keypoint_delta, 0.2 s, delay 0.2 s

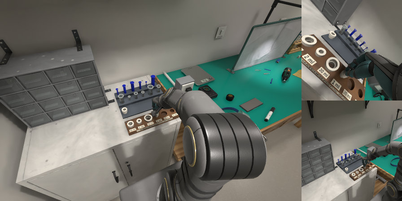R 30 544 450, 0 100 0, -41 0 91, 0, tips 13 35 105, 21 44 106, 6 43 106. Base. Head -24 46. Camera 603, 0 72 70, 100 0 0

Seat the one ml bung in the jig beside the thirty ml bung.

R501518500499500499499500499t500507498i499499499m499497498
